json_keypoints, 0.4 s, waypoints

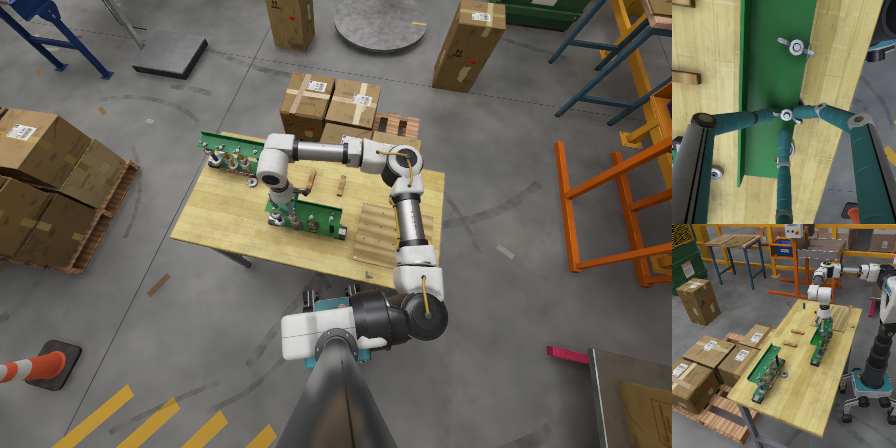R 448 117 187, 1 1 -100, -73 68 0, 23, tips 0 -17 199, 17 9 200, -15 9 200. Base. Camera 49 -5 1041, 35 -5 -93, -13 -99 0
{"arm": {"points": [447.2, 116.5, 307.1, 464.1, 102.7, 187.2, 432.9, 131.7, 187.0], "thumb": [0.0, -16.8, 199.4], "index": [16.9, 8.9, 199.9], "middle": [-14.8, 9.0, 199.6]}, "base": [0.0, 0.0, 0.000]}

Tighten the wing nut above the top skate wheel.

{"arm": {"points": [441.1, 110.6, 306.5, 449.4, 100.8, 186.5, 434.4, 120.9, 186.4], "thumb": [0.0, 4.5, 191.4], "index": [-10.3, -6.0, 187.9], "middle": [10.2, -5.6, 188.1]}, "base": [-0.2, 0.1, 0.000]}
